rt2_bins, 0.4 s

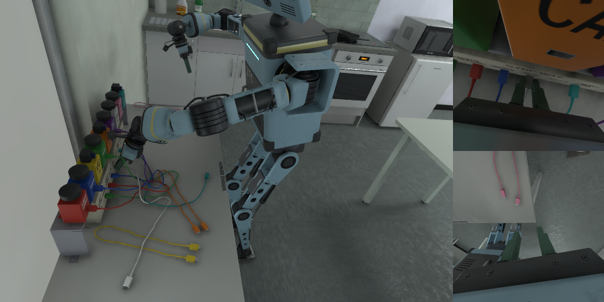R 310 -395 206, -32 27 -91, -6 -96 -27, 34. L 626 160 48, 50 -5 -87, -9 -100 0, 15. Base. Camera 472 1011 798, -23 -75 -62, -97 20 13

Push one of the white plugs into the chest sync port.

0 128 128 128 128 128 128 176 135 128 128 129 126 128 255 128 128 128
